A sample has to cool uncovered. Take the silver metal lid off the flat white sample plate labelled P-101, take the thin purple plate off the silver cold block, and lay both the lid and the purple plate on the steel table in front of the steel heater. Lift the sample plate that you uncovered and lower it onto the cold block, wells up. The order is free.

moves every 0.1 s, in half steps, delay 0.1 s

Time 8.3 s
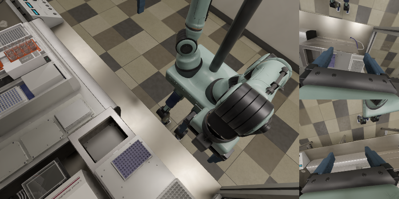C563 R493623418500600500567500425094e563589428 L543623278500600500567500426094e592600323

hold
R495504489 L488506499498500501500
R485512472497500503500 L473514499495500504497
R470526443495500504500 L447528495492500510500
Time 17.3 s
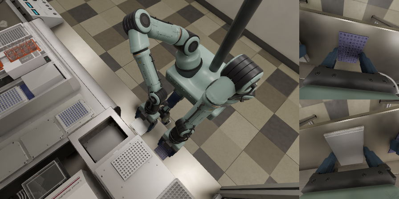C563 R510728328477595480567500425087e499624393 L538730296480596481567500426067e577606326

hold
hold
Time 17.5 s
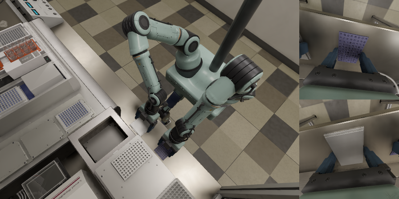C563 R510730328477595480567500425087e498626392 L538730296480596481567500426067e577606326

hold
R500502500500500500510 L500502500500500500517
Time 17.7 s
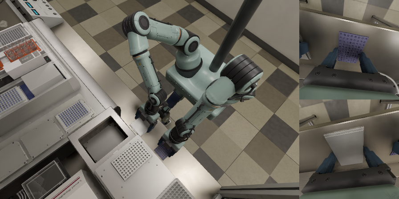C563 R510730328477595480567500425087e498626392 L538730296479596481567500426067e577606326

hold
hold
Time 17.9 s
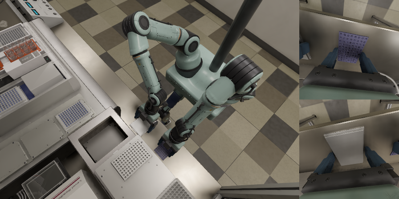C563 R510730328477595480567500425094e498626392 L538730296480596481567500426081e577606326

hold
hold
hold
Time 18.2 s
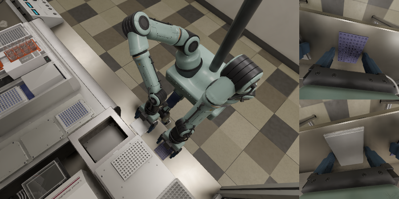C563 R510730328477595480567500426094e498626392 L538730296479596482567500426084e577607326

R498476501 L502478499
R496450502 L507452497
R489412505 L531426486
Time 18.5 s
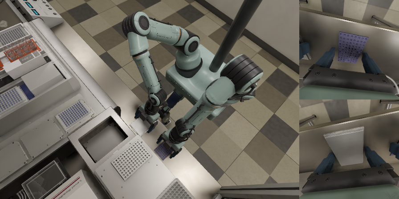C563 R510730329477595480567500426094e498626392 L538730296480596482567500426084e577606326

R483388512e534432564 L560414477
R475372518e542426578 L587420465
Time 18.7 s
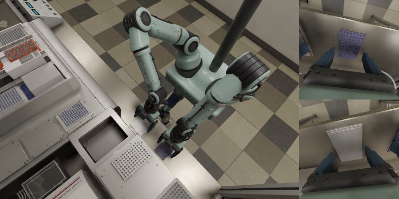C563 R509724329477595479567500426094e500622395 L539725296479596481567500426084e582603327

R468364521e547428584 L601434461
R456366529 L591452463
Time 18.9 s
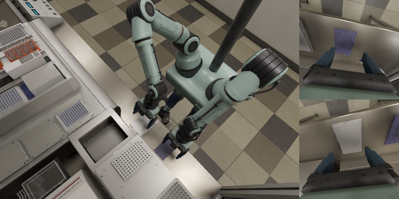C563 R507711330477595479567500425094e505613405 L547716292479596481567500426084e598597325

R443372535 L571468472
R424386541494500507500 L541482484
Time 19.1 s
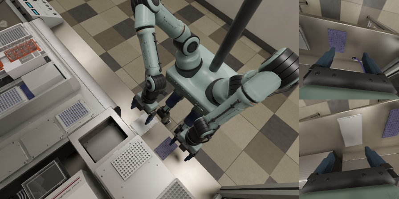C563 R503701332477595479567500425094e510608412 L555712290479596481567500426084e607596324

R407400547491500513500 L521492493
R392420552484500518500
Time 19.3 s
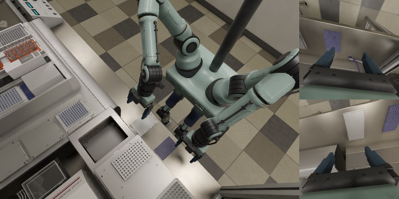C563 R499693335477595479567500425094e512605415 L558711288479596482567500426084e609595324

R379434553483500521500 L502498499
R368450549479500523500
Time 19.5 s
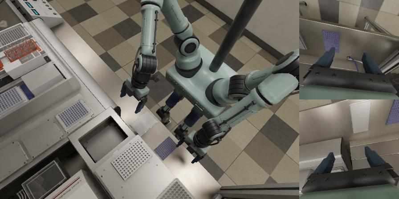C563 R491686339472593475567500426094e518601421 L559711288479596482567500426084e610595324

R361460537480500524500
R356470513480500524500
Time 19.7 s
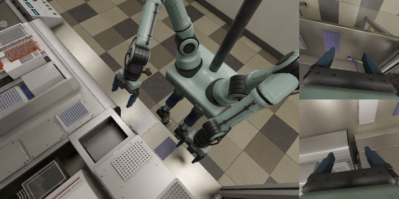C563 R478681343466589469567499426094e524598425 L559711288479596481567500426084e610595324

R354480489483500521500
R359492461484500518500
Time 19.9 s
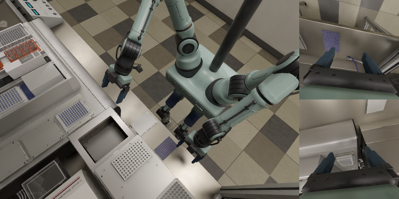C563 R467678344460584464567500426094e522599425 L559710288479596481567500426084e610595324

R367502440487500515500e400568478
R379510423489500514500e398576465
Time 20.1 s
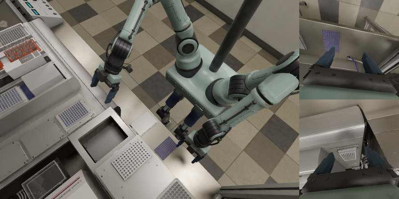C563 R458678342457582461567500426094e518601425 L559710288479596481567500426084e610595324

R393514419491502513500e409578456
R415512429492502510500
